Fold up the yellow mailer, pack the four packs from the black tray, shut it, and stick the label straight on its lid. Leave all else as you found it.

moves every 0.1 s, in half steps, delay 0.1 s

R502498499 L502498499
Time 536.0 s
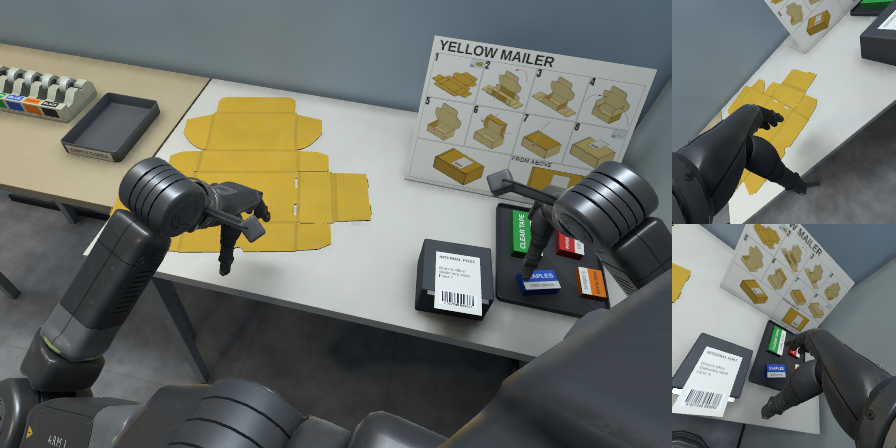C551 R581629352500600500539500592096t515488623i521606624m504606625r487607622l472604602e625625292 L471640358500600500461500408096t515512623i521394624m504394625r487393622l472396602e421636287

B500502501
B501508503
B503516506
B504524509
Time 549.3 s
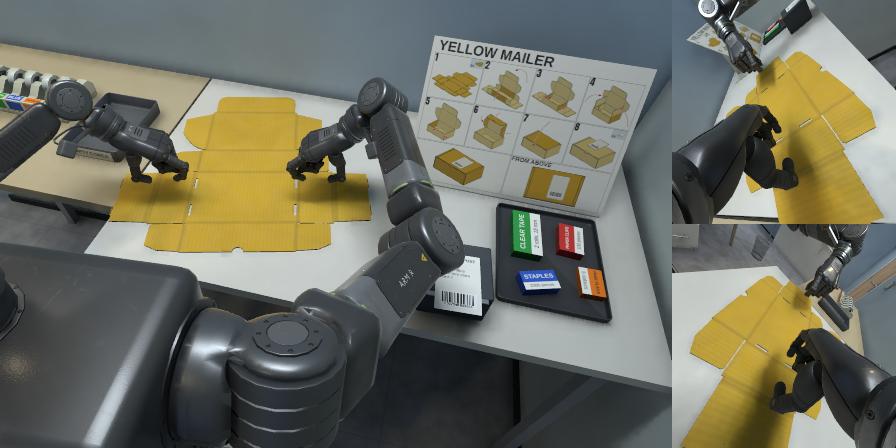C551 R498663415492600500400492496027t516518606i516577608m506544575r490540567l479539560e538626345 L420663412508600500400508496027t516482606i516424608m506456574r490460566l479461560e345634356

R503550495 L503548495
R503550497 L503548497
R501544496 L501546496
R501532496 L500534498
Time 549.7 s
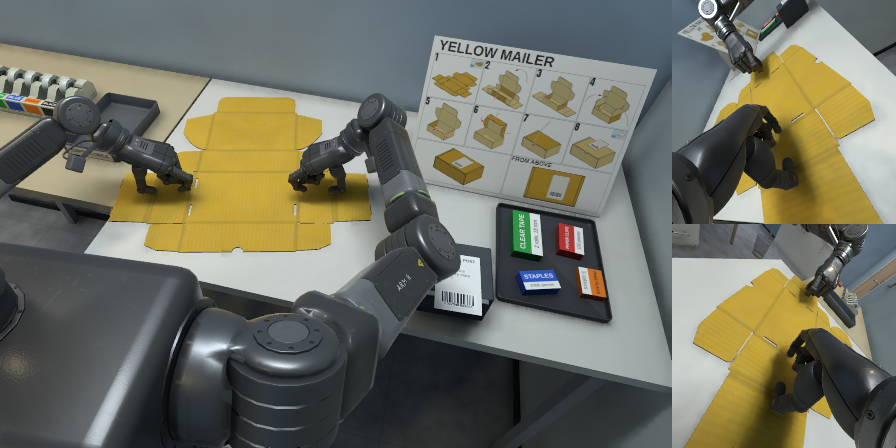C551 R498672414492600499400492496027t516518606i516577608m506544575r490540567l479539560e537629344 L420672412508600500400508496027t516482606i516424608m506456574r490460566l479461560e345637354

R500516498 L500518498
hold
hold
hold
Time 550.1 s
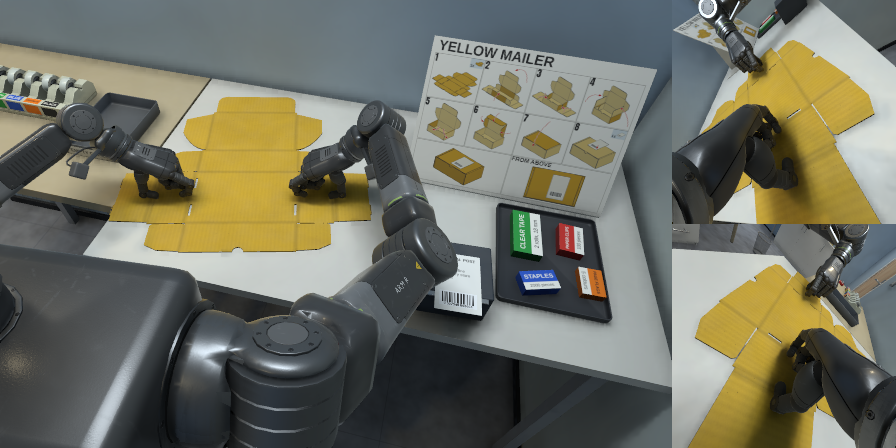C551 R498675414492600500400492496027t516518606i516577608m506544575r490540567l479539560e536630344 L420675412508600500400508496027t516482606i516424608m506456574r490460566l479461560e346638353

R496506484500506500500e519508482 L499508498500506500500
R493506469500510500500 L497508497500510498500
R492506457500512502500t501499501 L495506497500514498500t500501501
R493504455498514501500 L492506498499514498500t500502501
R491504454498514501500t504498501 L492508498498514500500
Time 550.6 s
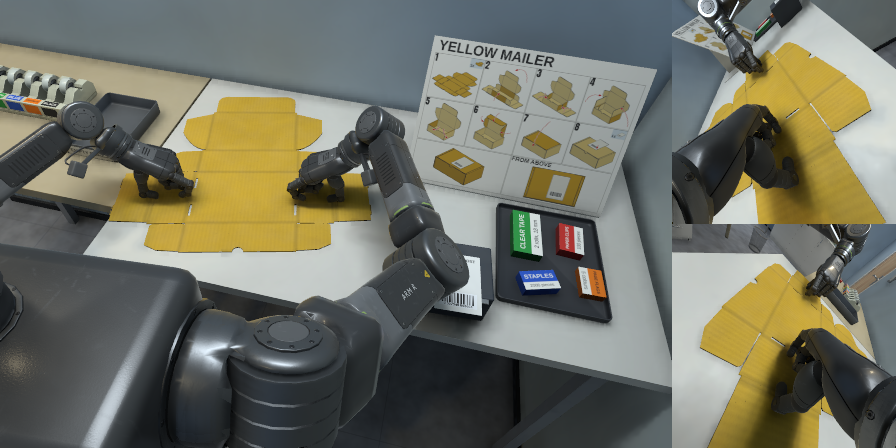C551 R498675411493600501400493501027t514518606i516577608m506544575r490540567l479539560e540632339 L420675412508600500400508501026t517481606i516424608m506456574r490460566l479461560e346638354

R491504454498514501500 L490508499498514500500t499504501
R491506454500514502500 L490508499500514500500
R492506459500514502500t504499501 L488508499500512500500t498505501
R495506470t504499500 Lt498506501
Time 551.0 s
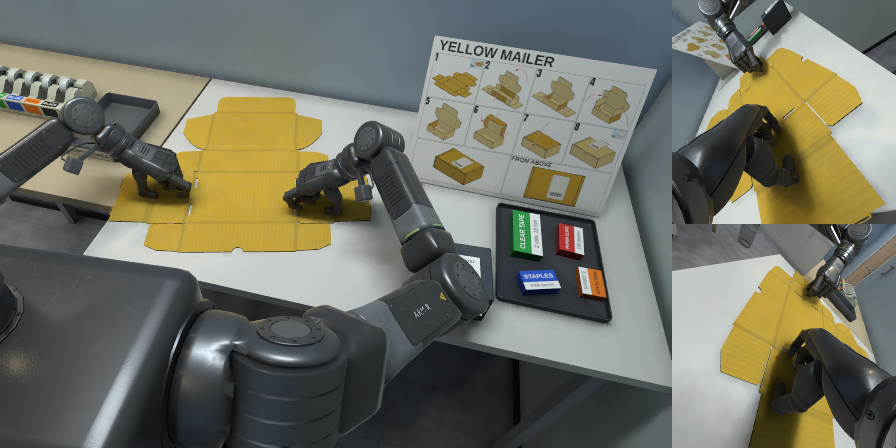C551 R496675403493600501401493510027t515518607i516577608m506544575r490540567l479539560e546635331 L419675411508600499401508510024t518479606i516424608m506456574r490460566l479461560e348637355

R498502485 L492504498t497507501
R500486492t504498500 L492488498t498508501
R499470487 L490472491t498509501
R498462458t500499500 L486464459t499506500
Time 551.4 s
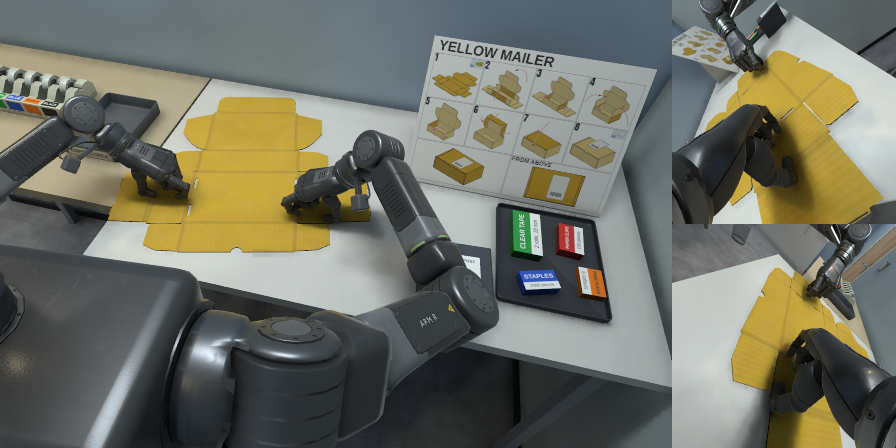C551 R496674399493600501401493513028t518517607i516577608m506544575r490540567l479539560e549636327 L418675411507600499401507513027t515482607i516424608m506456574r490460566l479461560e348637356

R499468423t498501500 L481466421500502498500t501498499e440492460
R500480397t497501500 L473478394t501496499
R500484393 L474484392
R500492411 L477492412
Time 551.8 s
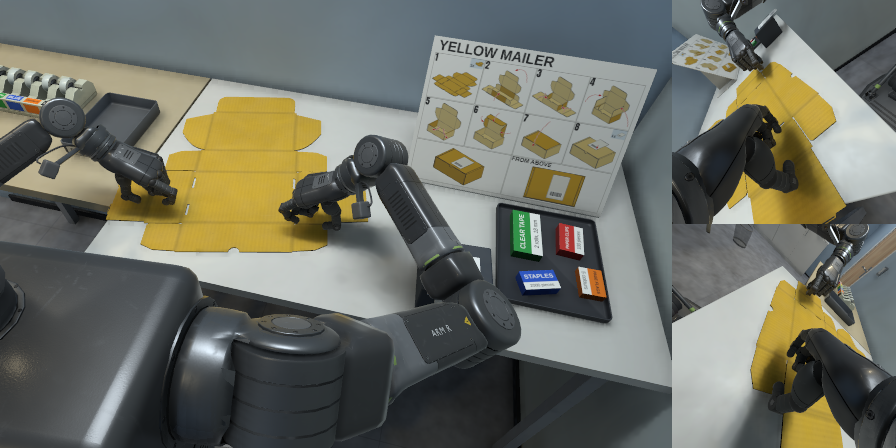C551 R496669388493600502401492513028t517517607i516577608m506544575r490540567l479539560e556635319 L415669400508600499401508514029t516484607i516424608m506456574r490460566l479461560e338636349

R500494436 L483496436
R500498467 L492498467
hold
L500498498
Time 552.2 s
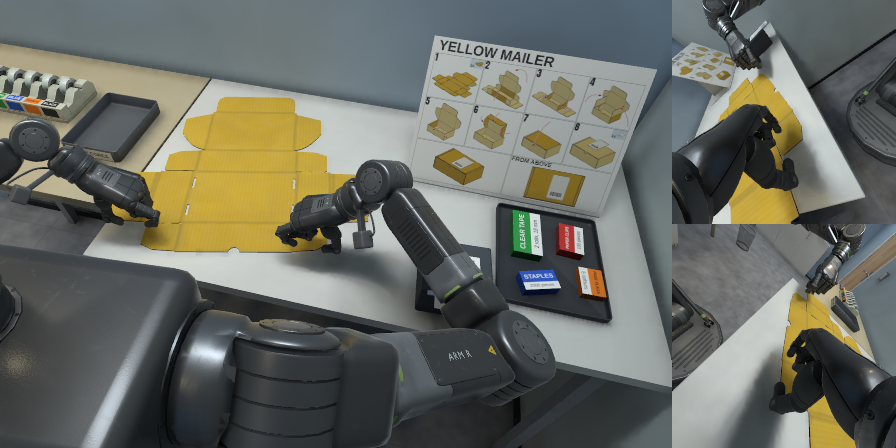C551 R496667374492600502401492513028t516517607i516577608m506544575r490540567l479539560e562634308 L411668386508600499401508514028t516483607i516424608m506456574r490460566l479461560e329635341

hold
hold
B501496505
B505484517
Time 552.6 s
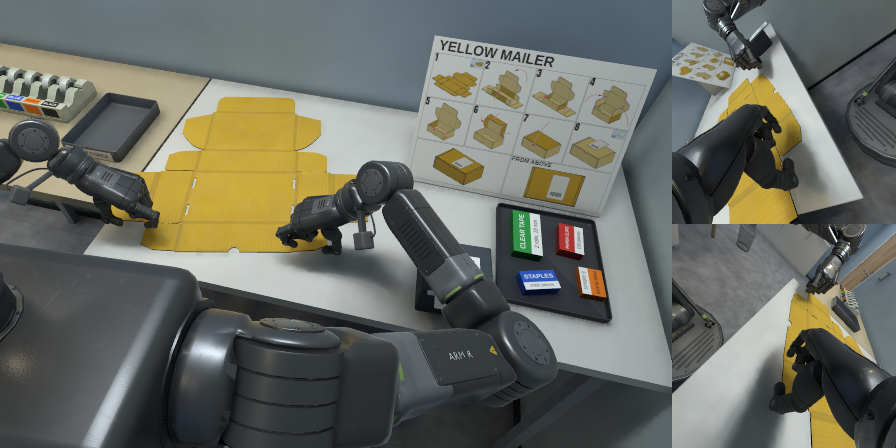C551 R496668374492600501401492513028t516517607i516577608m506544575r490540567l479539560e562634308 L412668386508600499401508514028t516483607i516424608m506456574r490460566l479461560e329635341

B510469534
B515458545
B515456547
B512464538
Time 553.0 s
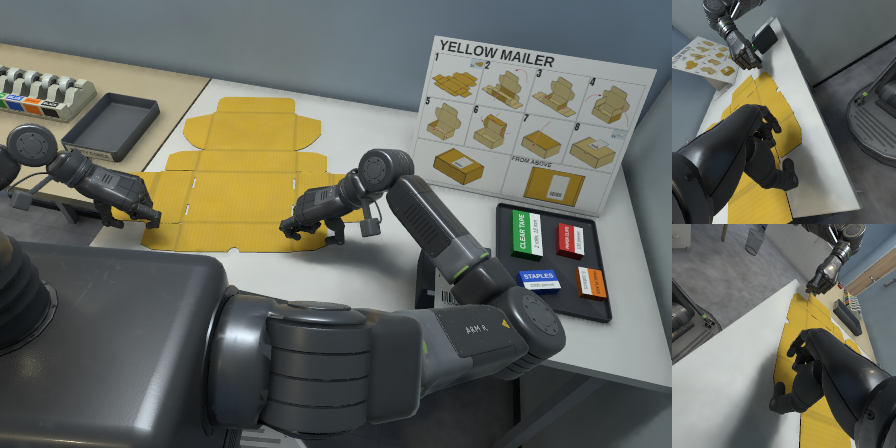C551 R498667380492600501400492505028t516517607i516577608m506544575r490540567l479539560e570633320 L414668385509600500401509505028t516483607i516424608m506456574r490460566l479461560e336635334

B507479523
hold
hold
hold
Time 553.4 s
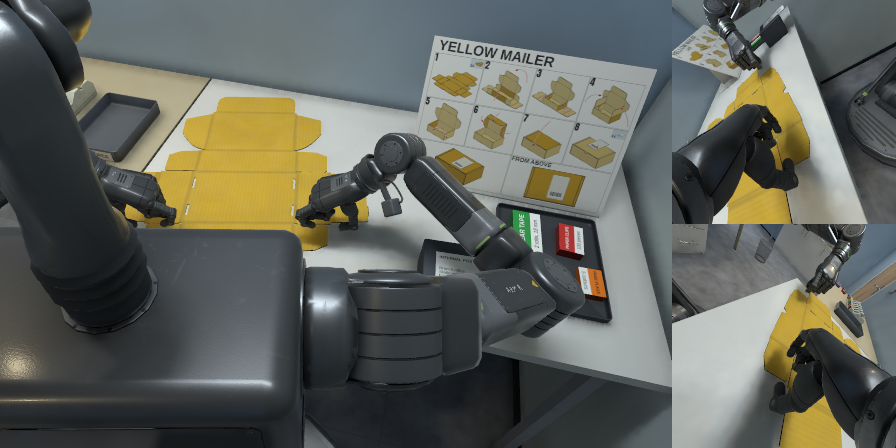C551 R503668387492600500400492498028t516517607i516577608m506544575r490540567l479539560e577634332 L418668386508600500400508498028t516483607i516424608m506456574r490460566l479461560e343634328

hold
hold
hold
hold
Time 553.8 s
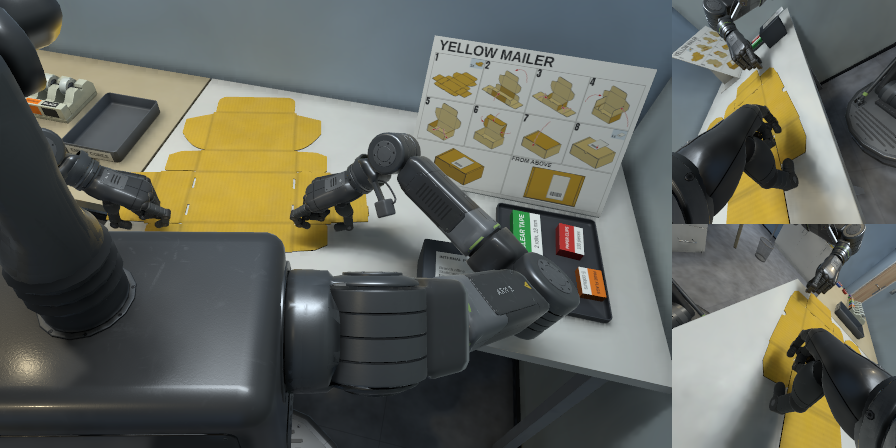C551 R502668387492600500400492498028t516517607i516577608m506544575r490540567l479539560e577634332 L417668385508600500400508498028t516483607i516424608m506456574r490460566l479461560e342635328

hold
hold
R496498501 L496498499
R493500504 L494498500
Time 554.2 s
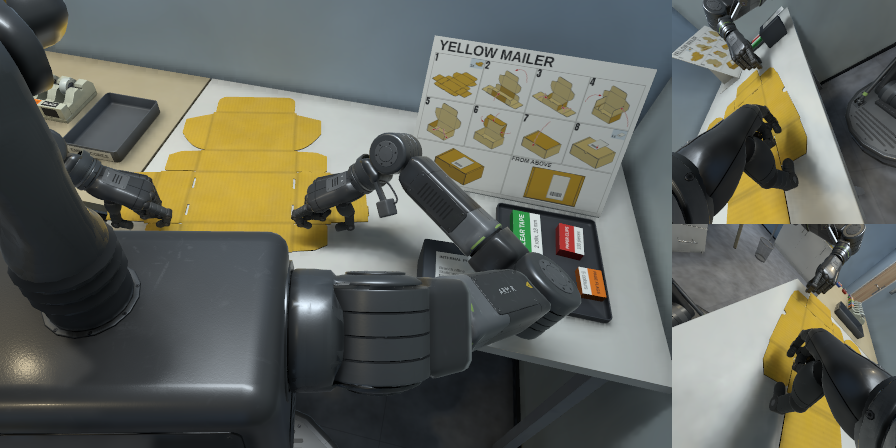C551 R502668387492600500400492498028t516517607i516577608m506544575r490540567l479539560e577634332 L417668385508600500400508498028t516483607i516424608m506456574r490460566l479461560e343635328

R493500504 L494498500
hold
hold
hold
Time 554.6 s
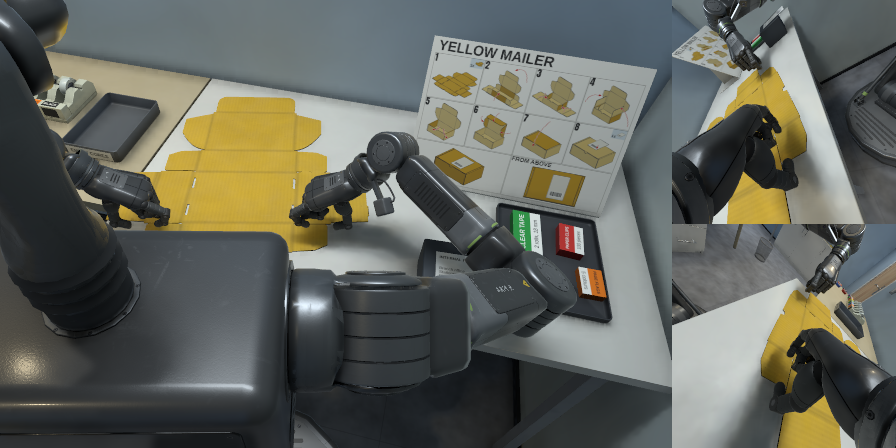C551 R501668388492600500400492498028t516517607i516577608m506544575r490540567l479539560e576634333 L416668386508600500400508498028t516483607i516424608m506456574r490460566l479461560e342634328

R497516497 L502518499
R492534498 L506534500
R492544498 L509544498500498500500
R494536499 L506536500
R498522500 L502522499
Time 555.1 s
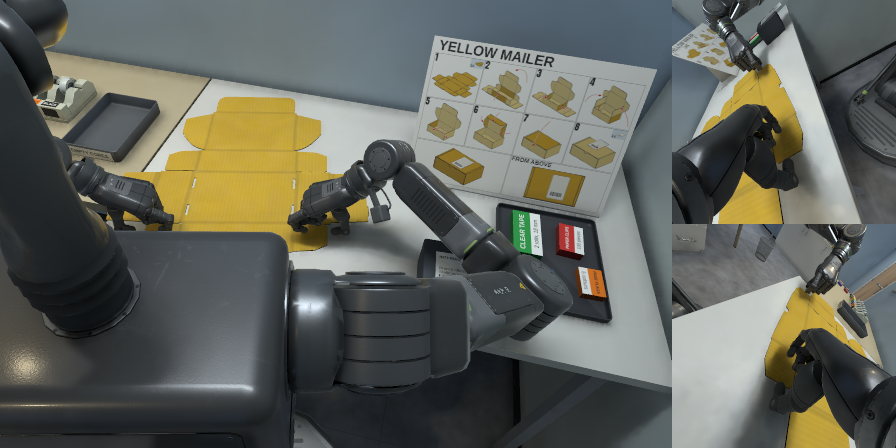C551 R500673388492600500400492498028t516517607i516577608m506544575r490540567l479539560e575636332 L417673386508600500400508498028t516483607i516424608m506456574r490460566l479461560e343636327

hold
L500504498
Lt501499500
hold
R498504500 L504504499
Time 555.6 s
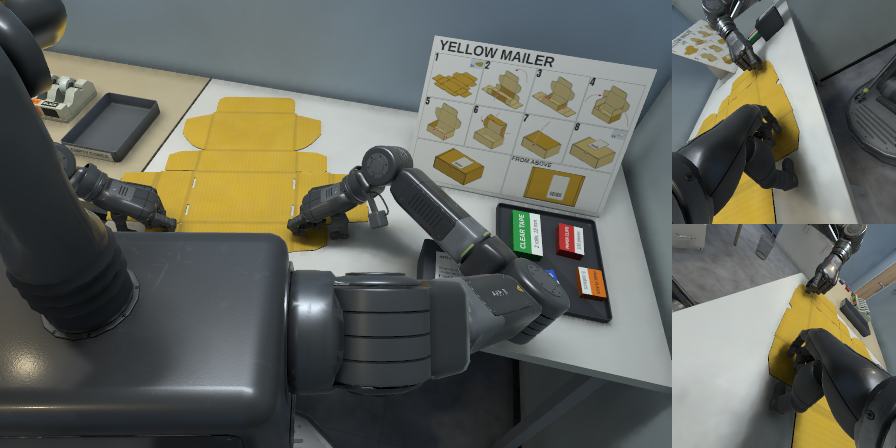C551 R499675388493600500400493498028t516517607i516577608m506544575r490540567l479539560e575637332 L417675386508600501400508497027t516483607i516424608m506456574r490460566l479461560e344637327

R492504498 L508504500t501500500
R488504499 L513502499
R484504498 L515502500
R486494498 L515494500
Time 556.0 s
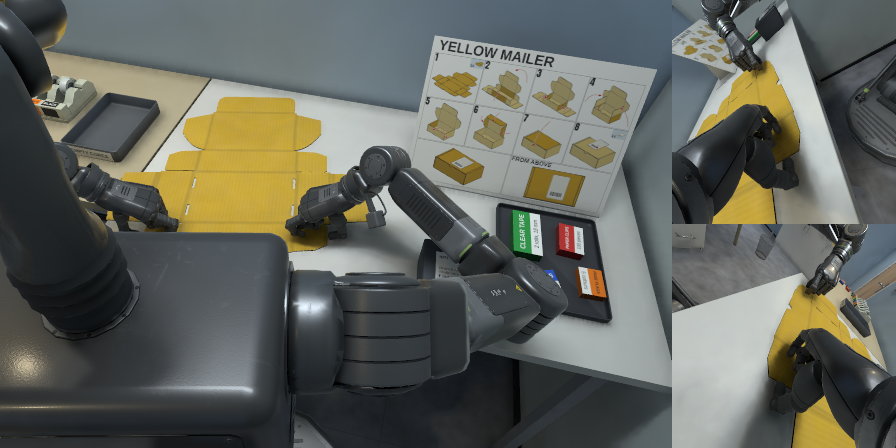C551 R498675387493600500400493498028t516517607i516576608m506544575r490540567l479539560e574637332 L418675386508600501400508497027t516482606i516424608m506456574r490460566l479461560e344637327

R488480499 L511480499
R488462499 L513462499
R484452498t500502499 L515450498
R478450497t499503498 L523450498
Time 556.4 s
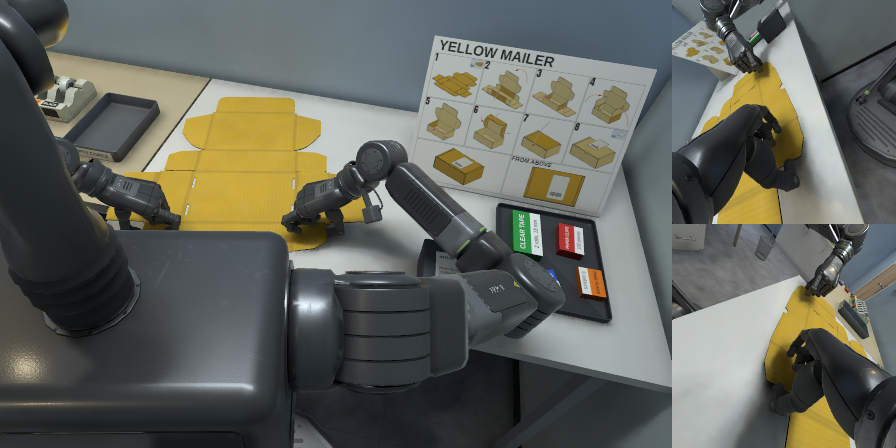C551 R497671388493600500400493498030t517515608i516576608m506544575r490540567l479539560e574637333 L420671386508600500400508497030t517485608i516424608m506456574r490460566l479461560e345637329

R470452496 L530454497500502500500t499497498
R462456496t499504498 L537458499t499496498
R455464497t499504498 L544464499
R451474498 L550472498t498496498
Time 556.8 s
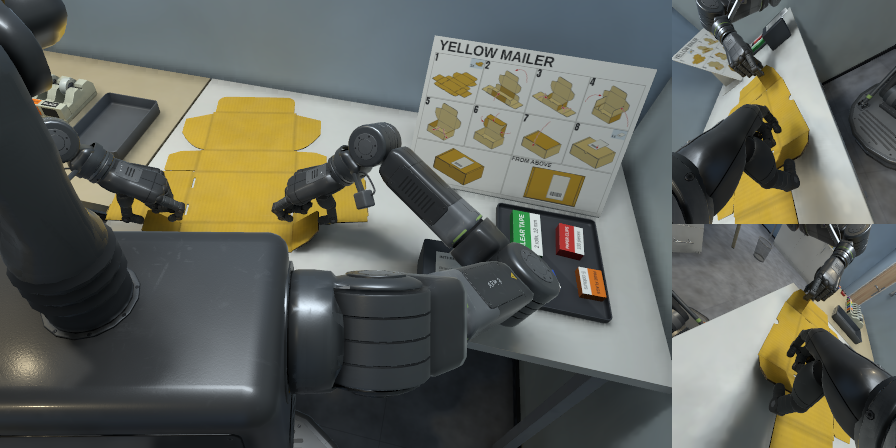C551 R492663387493600501400493498029t516516607i516576608m506544575r490540567l479539560e572635337 L424663386507600501400507498029t517484607i516424608m506456574r490460566l479461560e346635333

R447484497t500504498 L552484499
R447494499 L554492499
R447502499 L553502501
R449508499t501498501i500499500 L551510501i500501500
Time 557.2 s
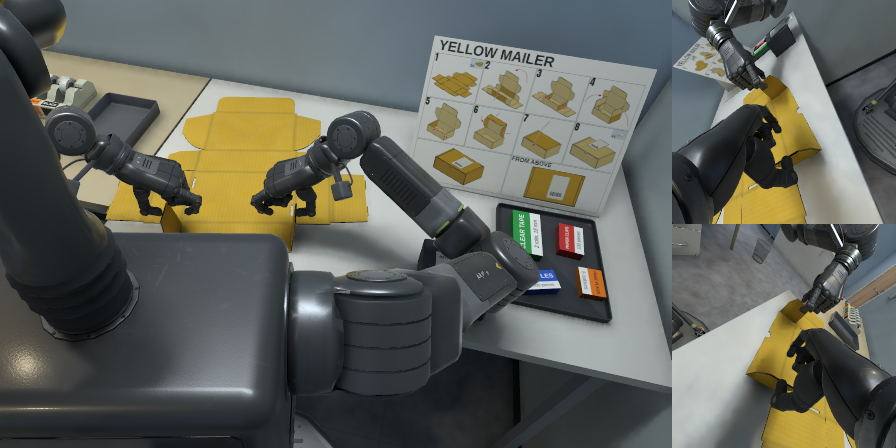C551 R483658387493600501400493498023t516522604i516576608m506544575r490540567l479539560e567636343 L434658386507600501400507498024t516479605i516424608m506456574r490460566l479461560e351636339

R451516498t501496502 L549516502t501502501
R461524498r500500499 L539526502
R475534500t501500501i501495498m500500498r500500498l500500499 L524534502t501500501i501505498m500500499r500500499l500500499
R485540500t500504500i501494498m500500497r500500497l500500497 L512542501t501497500i501507498m500500497r500500497l501500497
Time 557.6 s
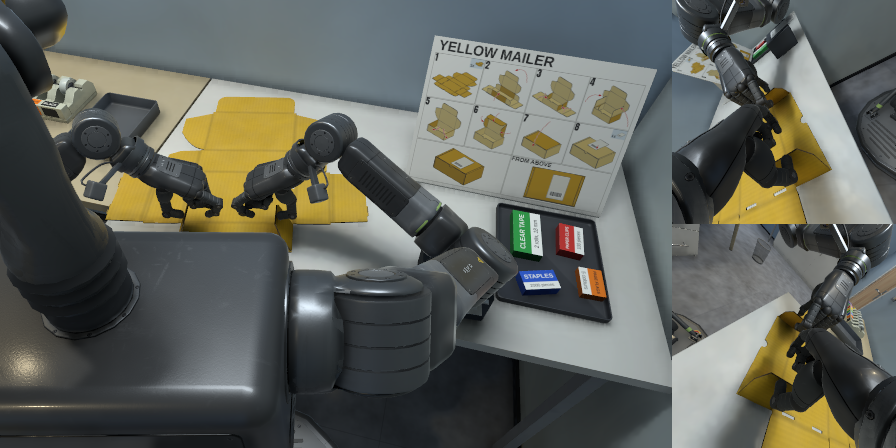C551 R475661387493600500400493498025t516519606i516576608m506544575r490540566l479539560e561638347 L442661386507600500400507498024t516480605i516425608m506456574r490460566l479461560e357638343

R492542498t500503500i501497499m500500497r500500497 L509542498t500498500i500503499
R494550492t500503500i500498500m500500497 L507546496t500498500i500502500m500500497
R503496497502500500500r500501499 L501490496t500497500i500502500r500499499l500499499
Rt500503499i500498500m500500499 Li500502500
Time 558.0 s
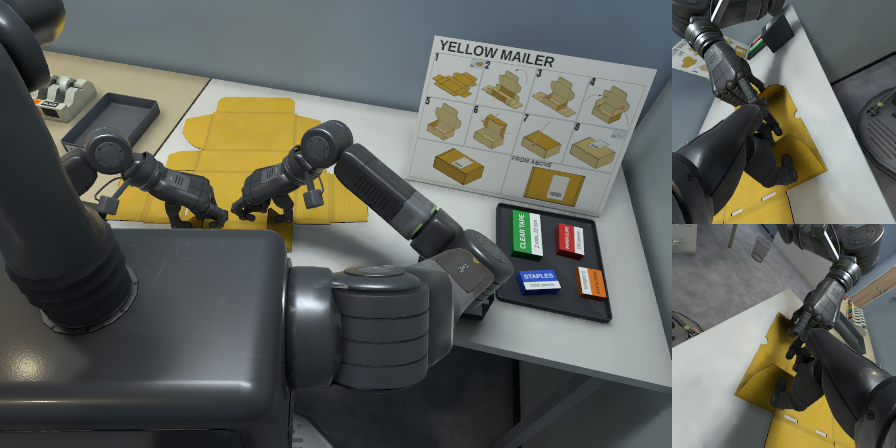C551 R474665388493600501400493498019t516523606i517571606m506544571r490540563l479539557e560640346 L443670387508600500400508498019t516477605i517430606m506456571r490460563l479461557e359642341

R503498497500500500500t500503499i500498500 Li500502500
R503500497i500498500 Lt500497500i500502500
Rt500503500i500498500 Lt501498500i500502500
R502498499500500500500t501503500i500498500 L502496499t501497500i500502500
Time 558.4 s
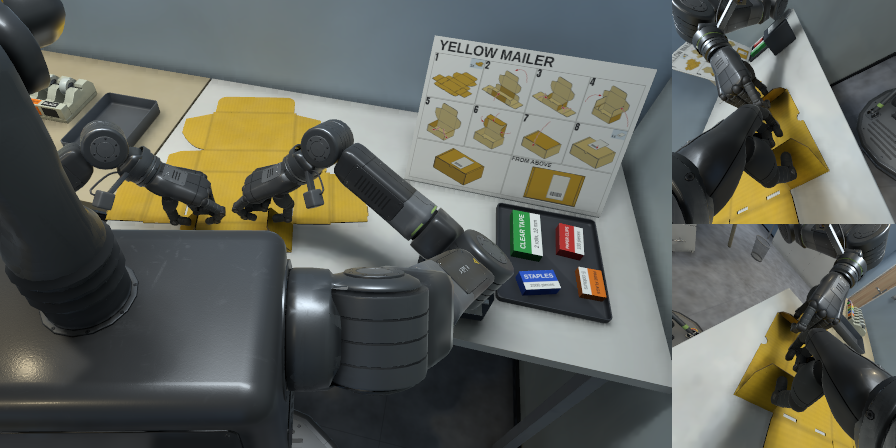C551 R474664388493600501400493498015t516526605i517568606m506544570r490541563l479539557e560640346 L443666386508600500400508498014t516474605i517433606m506456571r490459563l479460556e358641342

Ri500498500e505490503 Li500502500
Rt501503500i500498500e511484507 Lt500497500i500502500
Ri500498500e513480505 Li500502500
Rt500502500i500498500 Lt500497500i500502500
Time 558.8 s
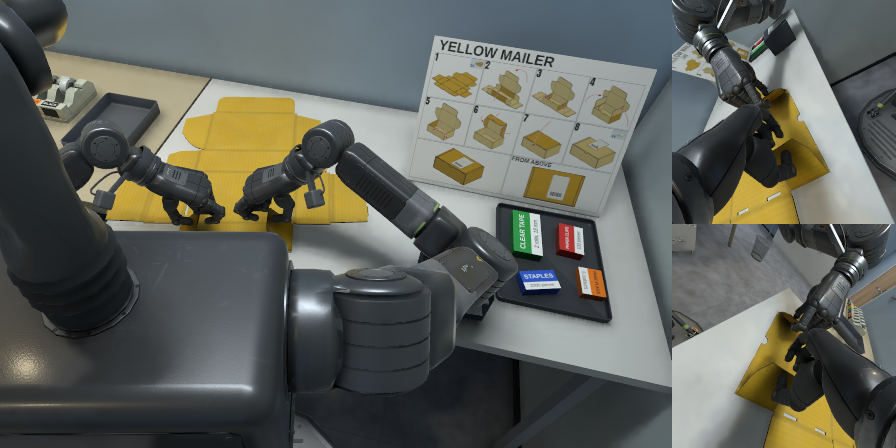C551 R474664388493600501400493499011t517528605i518566606m506544570r490541563l479539557e561638347 L443665386508600500400508498011t517471605i518435606m506456570r490459563l479460556e358641342

Rt500502500i500498500 Li500502500
Rt500502500i500498500 Li500502500
Rt500503500i500498500 Lt500498500i500502500
Rt500495501i499504501m500499503r500499503l500500502 Lt500506501i499496501m500501503r500501503l500501503
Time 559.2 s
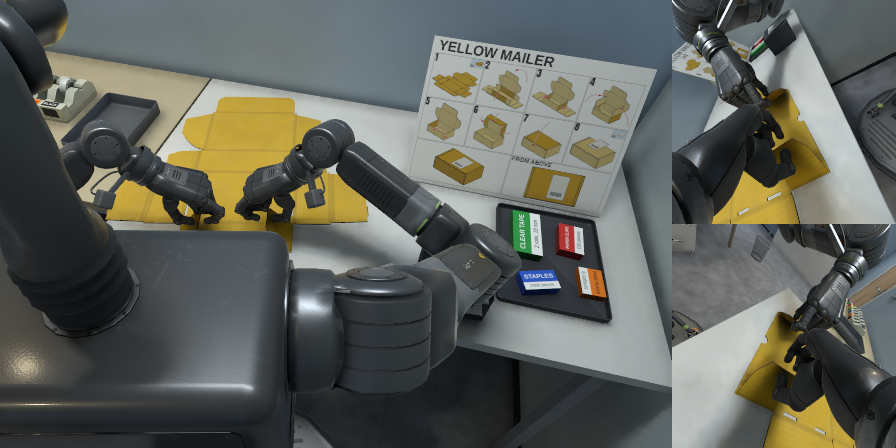C551 R474664388493600501400493498008t517530606i518564606m506544570r490541563l479539557e562637347 L443665386508600500400508498007t517469606i518437606m506456570r490459563l479460556e358640342

Rt500494501 Lt500507501i499495501
Rt500493501m500500502r500500502 Lt500508501m500500502r500500502
Rm500501502r500500501l500500501 Lm500499502r500500501
hold
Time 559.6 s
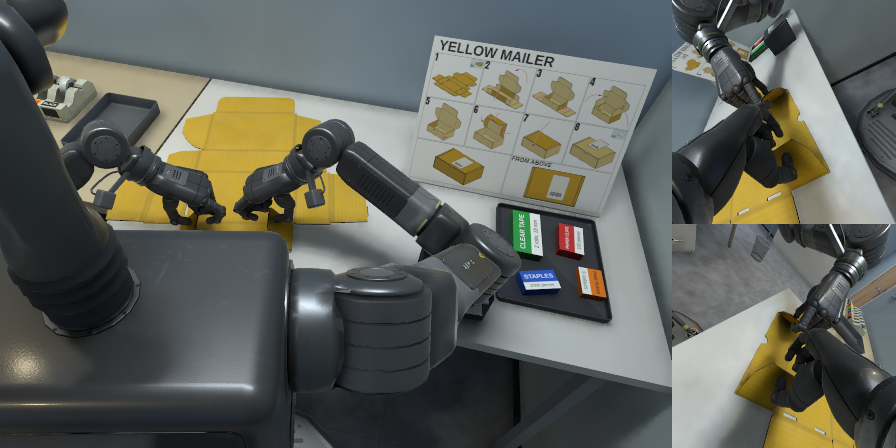C551 R474664388493600501400493498016t517524607i517568607m506543573r490540565l478539559e562637347 L443665386508600500400508498016t517476606i517432607m506457573r490460565l479461559e358640342

R500498498
hold
Rt500501500e513480507 Lt500499500
Re523456514
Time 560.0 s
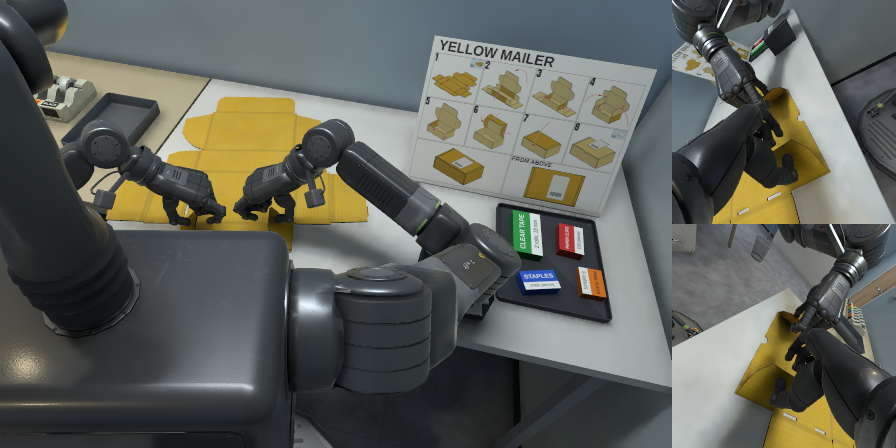C551 R474664388493600501400493498017t517523607i517568607m506544574r490540566l478539559e562637347 L443665386508600500400508498018t517477607i517432607m506456574r490460566l479461559e358641342

Re528440520 Lt500498500
Rt500501500e526436519 Lt500498500
Rt500502499e522438518 Lt500498500
Re518438519
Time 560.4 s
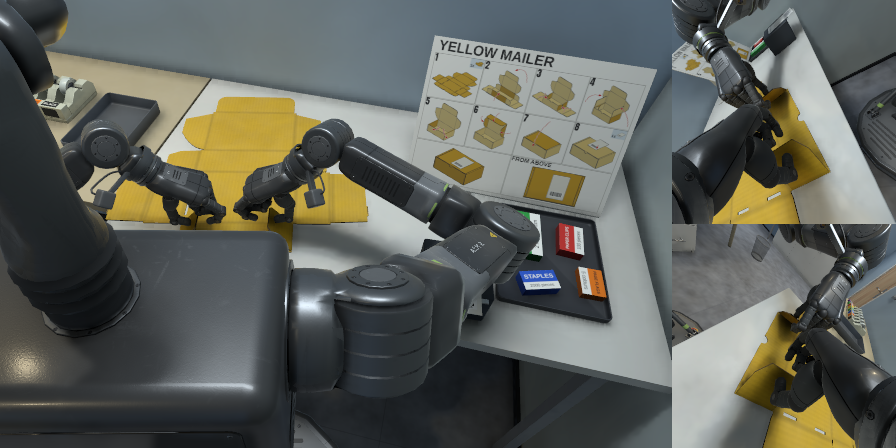C551 R474664388493600501400493498017t517524607i517568607m506544574r490540566l478539559e566627351 L443665387508600500400508498016t517476607i517432607m506456574r490460566l479461559e358640342

Re514440518 Lt500498499
Re512440518
Rt500501500e509444515
Lt500499500
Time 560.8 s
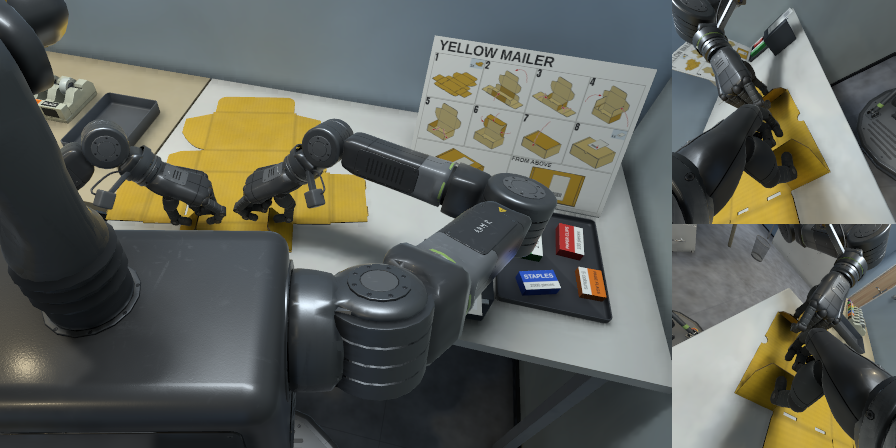C551 R474664388493600501400493498016t517525606i517568607m506544574r490540566l478539559e569616354 L443665387508600500400508498015t517474606i517432607m506456574r490460566l479461559e358641342

hold
hold
hold
R499510498 L500508498
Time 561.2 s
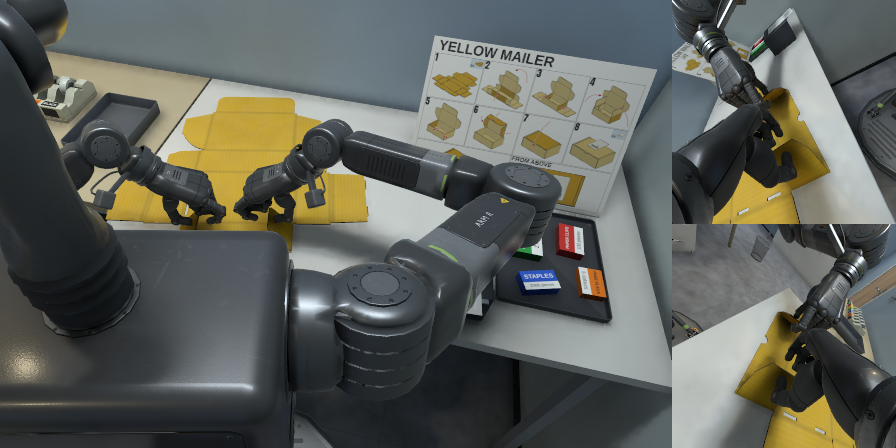C551 R474664388493600501400493498015t517526606i517568607m506544574r490540566l478539559e570612355 L443665386508600500400508498014t517474606i517432607m506456574r490460566l479461559e358640342

R497522495t500501501 L502518499
R496534493 L503530497
R496536493498498501500e496512501 L502534499
R497536495 L503532497t500501500
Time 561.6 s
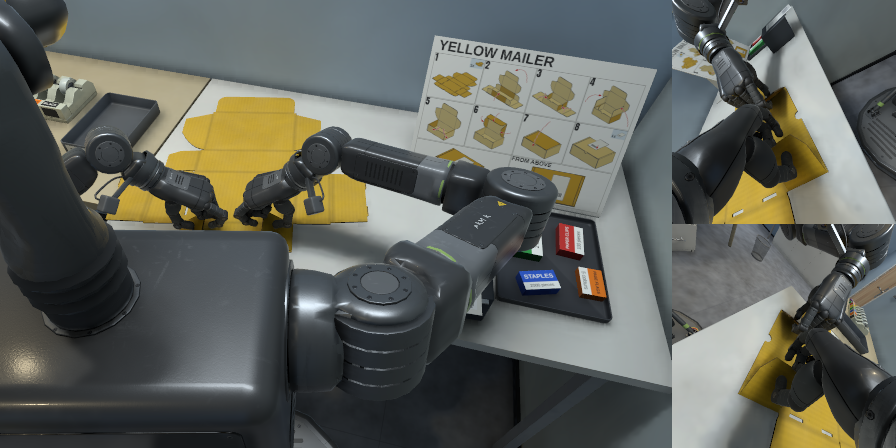C551 R474669388493600501400493498014t517527607i517568607m506544574r490540566l478539559e569613355 L443669386508600500400508498014t517473606i517432607m506456574r490460566l479461559e358642341

R497530495 L502526499
R497518495t500499500 L500516498t500501501
R499506496t500496500i500501500 L500504498t500503501i500498500
R499484498 L500482498t500504501
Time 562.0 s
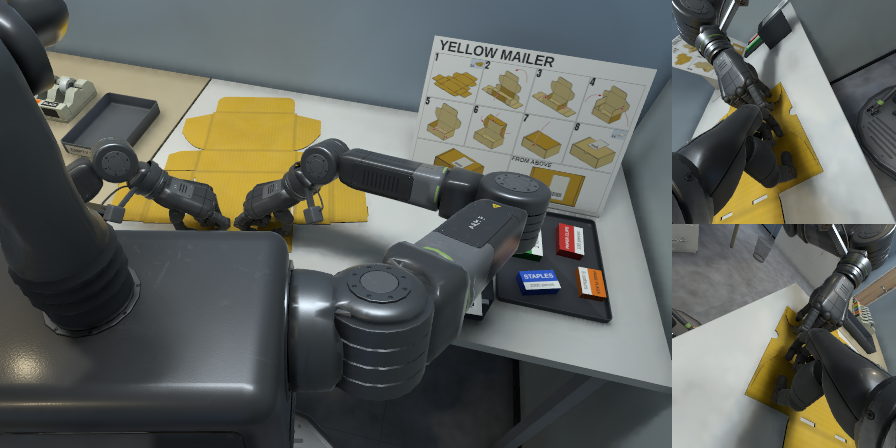C551 R473674387492600500400492498014t517527606i517569608m506544574r490540566l478539559e568615355 L444674386508600500400508498014t517473606i517432608m506456574r490460566l479461559e359644340

R500464498t500495501i500503500 L500464498t500505501i500497500
R504442499t499494501i499503500 L496444499t500506501i500497500
R511434499 L488434497t499505500
R523430498t499493500i499504500 L476430498t499507500i499496500
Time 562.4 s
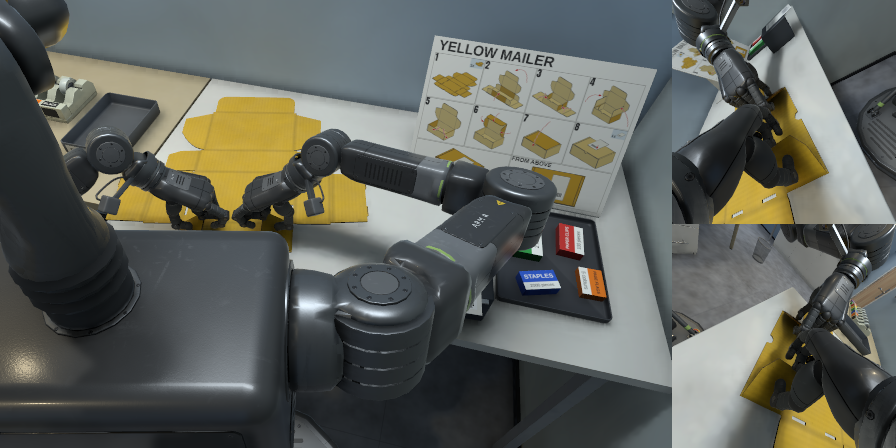C551 R474667387492600500400492498022t516521607i517572608m506544574r490540566l478539559e569613355 L443667386508600500400508498022t517480607i517428608m506456574r490460566l479461559e359642341

R536434497t500500499i500501500 L464434497t499500499i499499500
R541446494500500498500 L459448492499500504500t500498500
R540464488500500494500t500504499i500497500 L460462486499500506500i500503500
R533480486500500492500t500502500 L467480483498500508500t500498500i500502500
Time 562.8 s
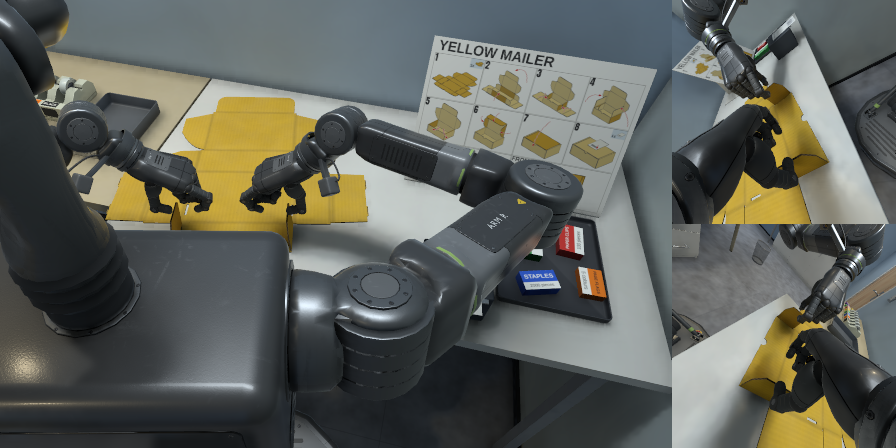C551 R480656387493600501400493498024t516519606i516573608m506544574r490540566l478539559e574608352 L437656386506600500400506498024t516481607i516427608m506456574r490460566l479461559e354636342

R527490484498500491500t501507499i501493498m500500498r500500498l501500498 L473490483500500508500t501493498i501507498m500500498r500499498l500500498
R522496485500500492500t501503500i501496500m500499500r499500500l501500500 L475496483500500508500t501496500i501504500m500501500r499500500l501500500
R522498485500500492500i500498500m500499500r500500501e511484490 L479496484500500508500m500501500r500500501
R516498487i500499500m500500501r500500501l500500501 L486496490t500501500m500500501r500500501l500500501
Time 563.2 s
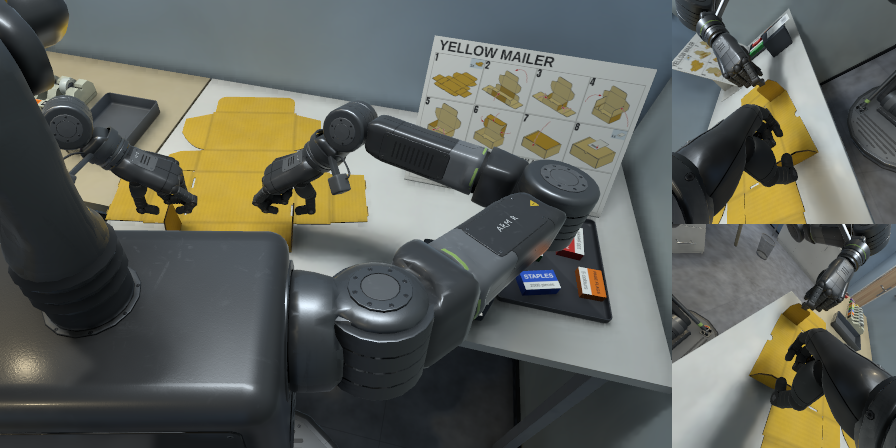C551 R486654384498600500400498498016t517524606i517568607m506543574r490540565l479539559e577605349 L431654383501600500400501498016t517476606i517432607m506457574r490460565l479461559e351634341

Rt500506498i501493497m500500498r500501498l500500499 Lt500494498i501507498m500499498r500500499l500500499
R500498498t500501500i500500501m500501500r500501500l500500501 Lt500499500i499500500m500499500r499500500l500500501
Rt500502500i500499500l501500500 Lt500498500i500502500r499500500l501500500
Rt500499501i499504502r500500501l500500501 Lt500501501i499496501r500500501l500500501
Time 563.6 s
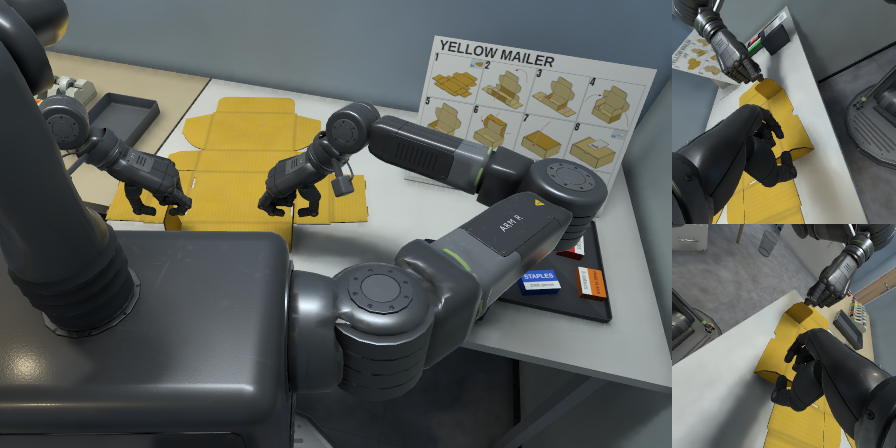C551 R487654383500600500400500498013t517527605i518565607m506543573r490541565l479539559e578604348 L430654382500600500400500498013t517473606i518435607m506456573r490460565l479461559e350633340

R499506498i500500501 L500506498i500500501
R499520498t500502500i500497500m500500499r500500499l500500499 L500520498t500498499i500503499m500500499r501500499l500500499
R499534498i500498500m500500501r500499500l501500500 L500536498t500498500i500502500m500501500r501500500l501500500
R498540500t500501500m500500501 L499542498r500499500
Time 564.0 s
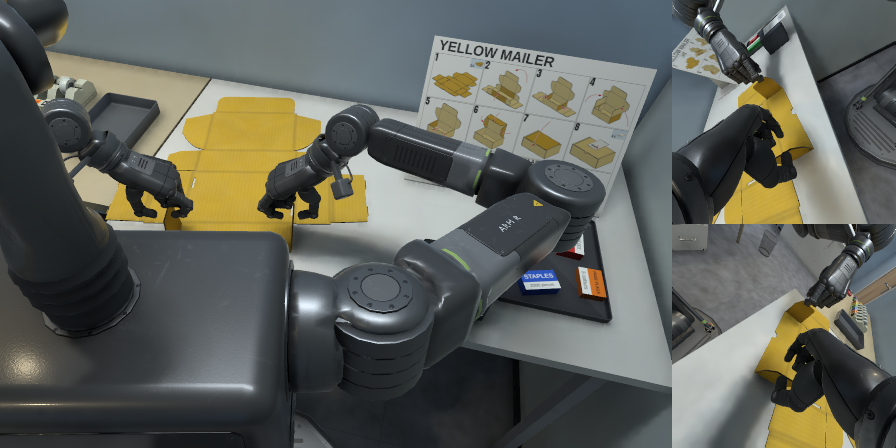C551 R487656383500600500400500498013t517527606i517565608m506544573r490541565l479539559e578604348 L430656382500600500400500498012t517473606i518435607m506456574r490460566l478461559e350633340

R496538499t501504499i501496499m500500499r500500499l500500499 L500538498t501496499i501503499m500500499r500500499l500500499
R496532499t500504500i500496500m500499500r500500501l500500501 L500532498t500496500i500504500m500500501r499500500l500500501
R497522497m500499500 L502522499
R499510498t500502501i500500501m500500501r500500501l500500501 Lt500500501i500500501m500500501r500500501l500500501
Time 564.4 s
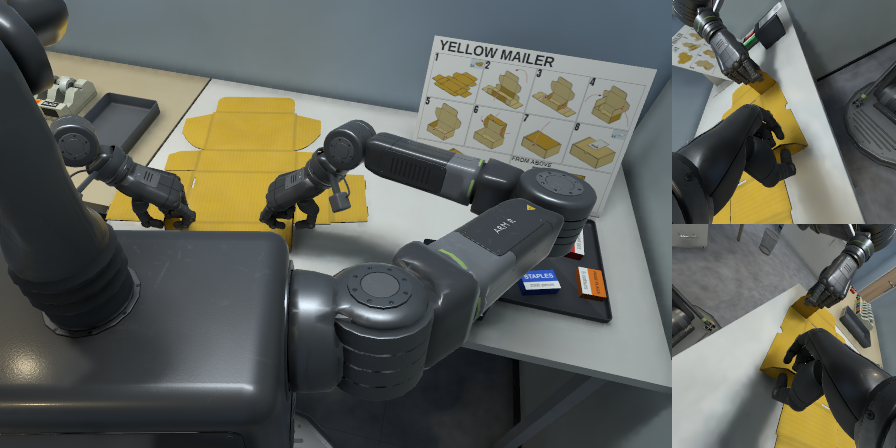C551 R486663383500600500400500498007t517531606i518562607m506543574r490540566l479539559e577608349 L430664382500600500400500498006t517469606i518438607m506457574r490460565l479461559e350636337

Rt501502499i501496498m500501499r500500499l500500499 Lt501496498i501504498m500499498r500500499l500499498
Rt500499500i500499500m500501500r500500499l500500499 Lt500499500i500501500m500499500r500500501l500500499
Rt500503500i500495500 Lt500499499i500503499r500500499
Rt500504501i500496501m500500501 Lt500496499i500505499m500500498r500500498l501500498
